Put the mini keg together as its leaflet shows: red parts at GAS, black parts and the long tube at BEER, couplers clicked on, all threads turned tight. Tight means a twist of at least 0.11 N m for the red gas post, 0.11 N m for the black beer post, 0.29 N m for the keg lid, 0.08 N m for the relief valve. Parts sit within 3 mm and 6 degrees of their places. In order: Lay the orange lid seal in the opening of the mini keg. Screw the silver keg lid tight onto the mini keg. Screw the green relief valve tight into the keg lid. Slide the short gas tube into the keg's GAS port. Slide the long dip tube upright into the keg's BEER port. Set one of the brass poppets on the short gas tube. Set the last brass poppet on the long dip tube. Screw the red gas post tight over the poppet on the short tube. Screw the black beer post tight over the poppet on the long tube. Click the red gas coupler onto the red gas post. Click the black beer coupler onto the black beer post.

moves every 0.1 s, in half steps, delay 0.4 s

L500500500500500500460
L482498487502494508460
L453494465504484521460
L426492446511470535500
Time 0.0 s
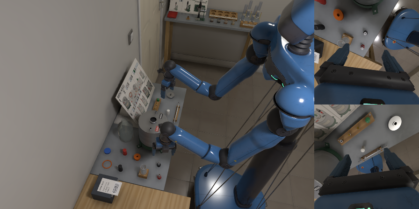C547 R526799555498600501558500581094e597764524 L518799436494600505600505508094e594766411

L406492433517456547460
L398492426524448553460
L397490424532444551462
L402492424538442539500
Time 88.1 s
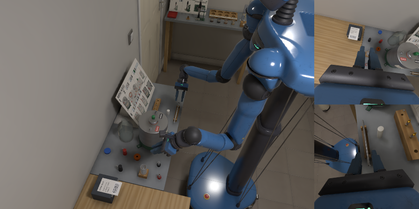C547 R549826564484570431402500522031e613756554 L504753412431571514520500598014e603759432

R502540499
R502540499500502500500
R501528502
R501516502
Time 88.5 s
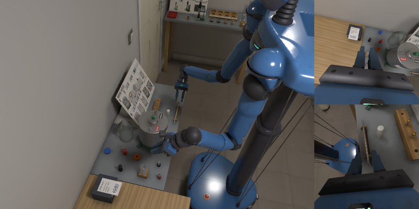C547 R549828564484571431402500522031e612756555 L504753412431571514520500598014e603759432

hold
hold
hold
R500498500500500500469
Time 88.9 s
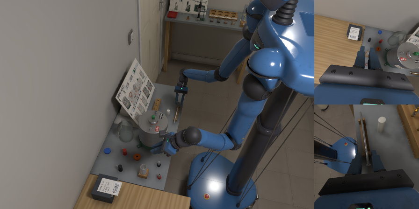C547 R549835564484570431403500523031e610755557 L504753412431571514520500598014e603759432

hold
hold
R500500500
hold
hold
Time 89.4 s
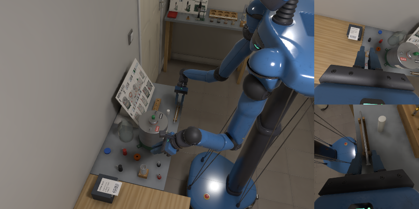C547 R549835564484571431403500523031e610755557 L504753412431571514520500598014e603759432

hold
hold
R498474497502498503500
R493448490504496509500
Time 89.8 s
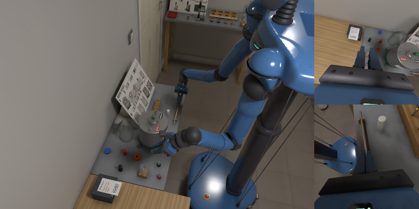C547 R549835564484571431403500523006e610755557 L504753412431571514520500598014e603759432

R486428481511492525500
R479412471515488541500
R474398467522482553500
R470390465531478562500
R468388464540474568500
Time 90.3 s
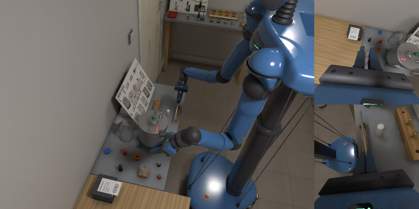C547 R547825562479572434402490519006e616757551 L504753412431571514520500598014e603759432

R467386465545472571500
R467384465551468569500
R467384465557466565500
R467386462560466558500
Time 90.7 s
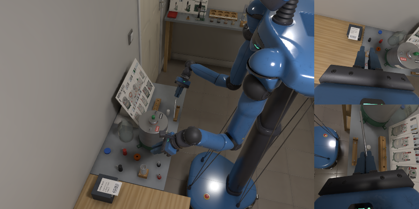C547 R540802554456572447416446495006e631759539 L504753412431571514520500598014e603759432

R469388461561464549500
R468390456562462541500
R466392450561462532500
R461402444559462523500
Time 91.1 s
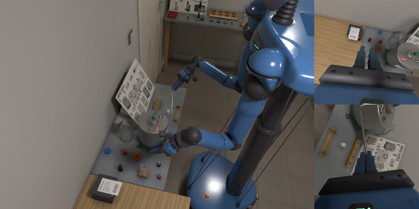C547 R533776546434565462456426450006e641758533 L504753412431571514520500598014e603759432

R458412436556462516500
R453432423552464509500
R448456412545466504500
R449478413537470503500
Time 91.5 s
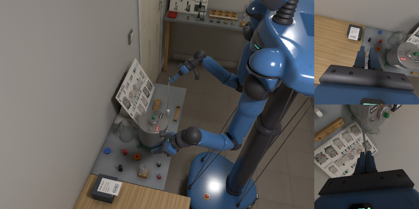C547 R526753536427563473493453412006e635759538 L504753412431571514520500598014e603759432

R455494422528476501500
R464502434520482500500
R472504451513486501500
R483508473507492500500
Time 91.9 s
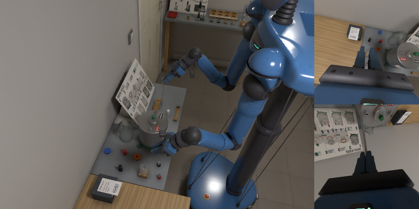C547 R515742517430568478519488403006e613757537 L504753412431571514520500598014e603759432

R496514491503498500500
R500512500
R501504502
hold
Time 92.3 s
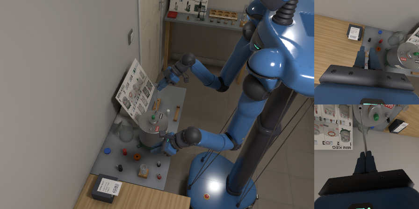C547 R508743506433571479529499404006e605755533 L504753412431571514520500598014e603759432

hold
R500504500
R501510502
R501512502
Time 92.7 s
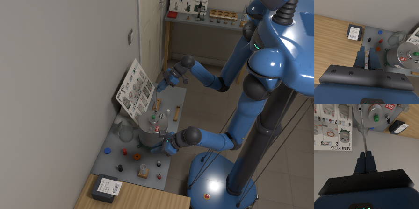C547 R508745506433571479529499404006e607755533 L504753412431571514520500598014e603759432

R502512499
R502512499
R500510500
R500506500
hold
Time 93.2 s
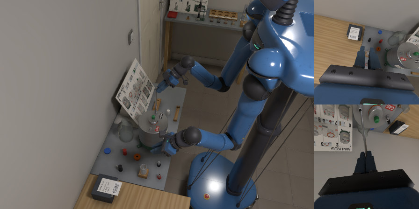C547 R508747506433571479529499404006e608756534 L504753412431571514520500598014e603759432

hold
hold
R500526500
R500554500
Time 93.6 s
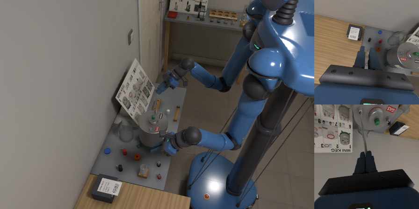C547 R508749506433571479529499404006e609756534 L504753412431571514520500598014e603759432

R502566499
R503566500
R500568500
R500568500
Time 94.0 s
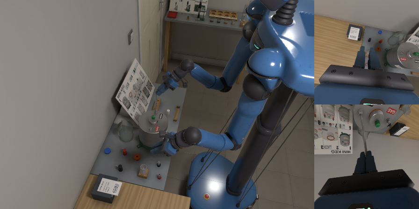C547 R508755506433571479529499404006e613757535 L504753412431571514520500598014e603759432

R503568500
R503568500
R500564500
R500560500
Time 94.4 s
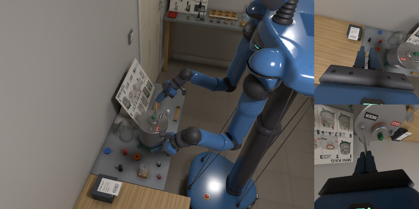C547 R508771506433571479529499404006e620758536 L504753412431571514520500598014e603759432

R500548500
R500532500
R502514499
R502504499
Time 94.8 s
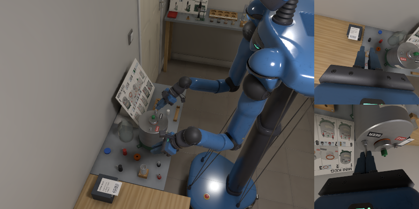C547 R508785506433571479529499404006e624758537 L504753412431571514520500598014e603759432

R500500500
hold
R500500500500500500522
hold
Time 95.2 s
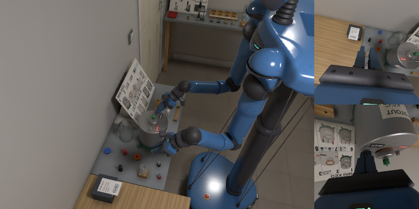C547 R508790506433571479529499404006e625759538 L504753412431571514520500598014e603759432

hold
hold
hold
hold
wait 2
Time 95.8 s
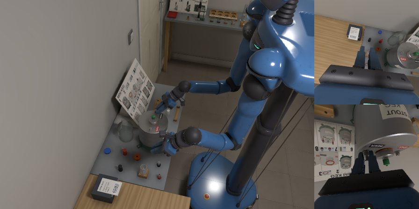C547 R508790506433571479529499404028e625759538 L504753412431571514520500598014e603759432

hold
R500472510484518495504
R498452521465540489500
R494476539451556484500
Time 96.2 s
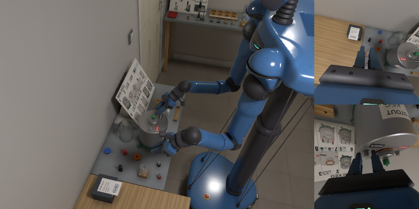C547 R508790506433571479529499404028e625759538 L504753412431571514520500598014e603759432

R492512553443566483500
R493530555438570483500
R495532551435572483500
R497530547437572485500
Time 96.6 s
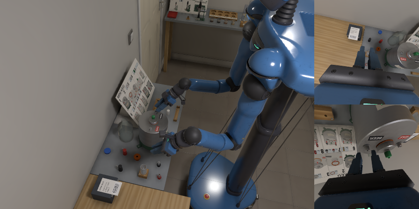C547 R508784509432571480509480402028e624759538 L504753412431571514520500598014e603759432

R495528544437572485500
R495528541437572485500
R495530541437572485500
R496530542436572487500
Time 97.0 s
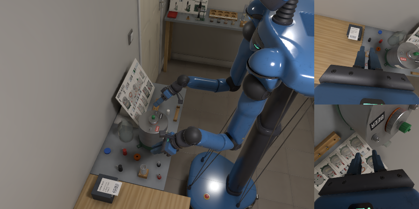C547 R506790521432571482456441432032e626759539 L504753412431571514520500598014e603759432

R496530542436572487500
R496532542436572487500
R494532542437572489500
R495534544437570489500
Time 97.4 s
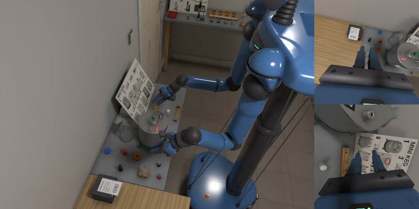C547 R505797530431571485428430500032e625759539 L504753412431571514520500598014e603759432

R496538542438568491500
R497544537444562491500
R497548530451554494500
R499548516465542496500
